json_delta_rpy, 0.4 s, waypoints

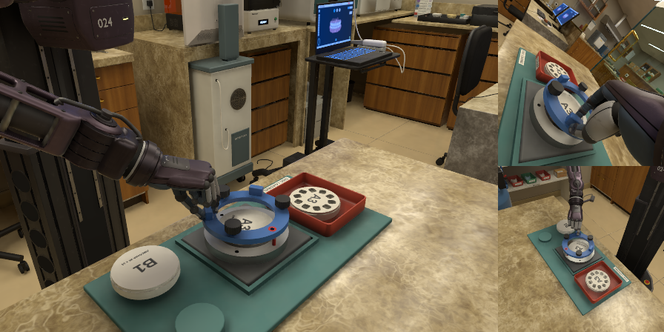R 440 -224 89, 25 19 -95, 78 54 31, 2, tips 13 28 104, 14 48 105, 5 38 53, -9 36 47, -18 35 43. Base. Camera 699 -678 427, -34 82 -45, 92 39 0

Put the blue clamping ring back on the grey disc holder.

{"arm": {"position": {"x": -0.2, "y": 0.0, "z": -6.1}, "rotation": {"roll": 0.3, "pitch": -0.2, "yaw": 0.1}, "grip": 0.01, "thumb": {"thumb_x": 2.8, "thumb_y": 16.3, "thumb_z": -5.5}, "index": {"index_x": 3.1, "index_y": -17.1, "index_z": -7.5}, "middle": {"middle_x": 0.0, "middle_y": 0.0, "middle_z": -0.1}, "ring": {"ring_x": -0.3, "ring_y": -0.6, "ring_z": -0.1}, "little": {"little_x": 0.3, "little_y": 0.0, "little_z": -0.1}}, "base": {"forward": -0.1, "left": 0.3, "turn_left": 0.0}}
